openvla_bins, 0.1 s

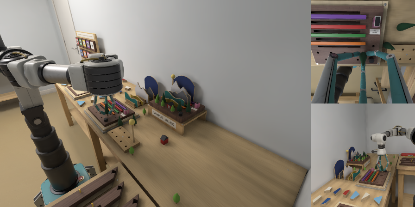R -282 49 920, 2 88 48, 18 47 -86, 20, tips 0 -16 198, 14 9 199, -14 8 199. Base. Camera 554, -2 -88 -48

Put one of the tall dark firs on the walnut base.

128 128 128 129 129 128 7 128 128 128 128 128 128 128 128 128 128 128 128
